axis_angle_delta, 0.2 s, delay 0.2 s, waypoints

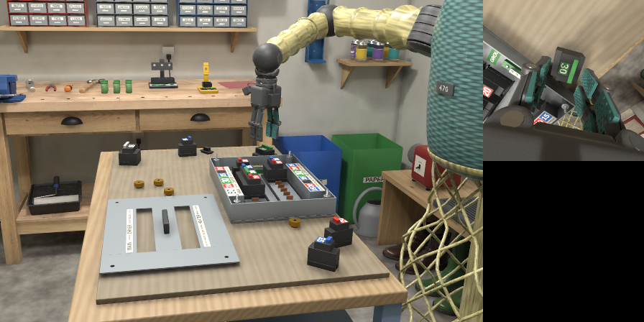R 495 -429 119, 1 1 -100, -96 -30 -1, 48. Base. Camera 1055 1019 528, -30 -90 -31, -95 31 2

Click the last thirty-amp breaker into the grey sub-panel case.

position: -0.5 -0.7 -1.1; rotation: -0.06 0.45 0.89 1.7
base: 0.0 0.0 0.0
